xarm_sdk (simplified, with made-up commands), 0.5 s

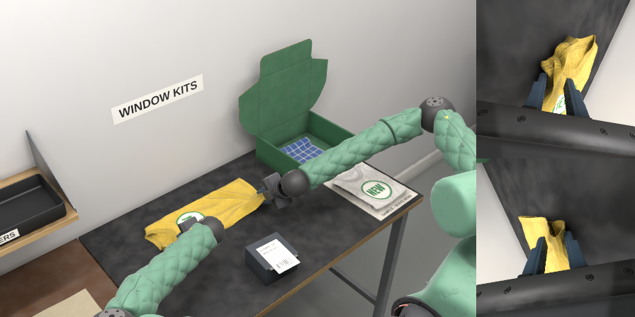R 842 -93 34, 70 1 -71, -71 -1 -70, 28. L 839 240 35, 70 1 -71, 71 1 71, 28. Base. Camera -201 833 1223, 63 -50 -59, -63 -78 -2
right.set_servo_cartesian([841.7, -92.8, 33.7, -135.2, -0.1, -89.3])
right.set_gripper_position(219)
left.set_servo_cartesian([839.4, 239.9, 35.3, 135.2, 0.1, 90.6])
left.set_gripper_position(217)
base.move(0.0, 0.0, 0.0)

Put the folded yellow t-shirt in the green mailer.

right.set_servo_cartesian([806.6, -93.0, 44.7, -136.0, 0.0, -89.2])
left.set_servo_cartesian([804.7, 238.9, 46.8, 135.9, 0.1, 90.8])
